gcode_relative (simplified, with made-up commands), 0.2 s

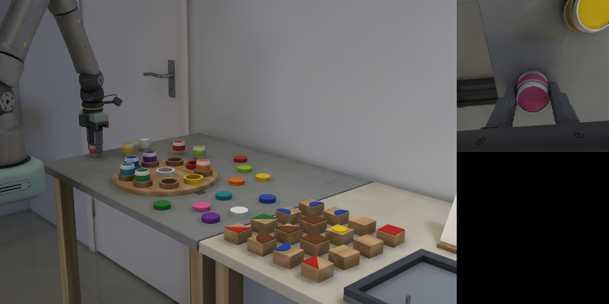R 417 178 31, 0 0 -100, 0 -100 0, 39. Camera -478 -1511 522, 63 73 -26, 75 -66 0

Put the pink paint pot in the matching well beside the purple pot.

G91 G1 X0.8 Y-0.4 Z2.8 A0.0 B0.0 C0.0 S31.7
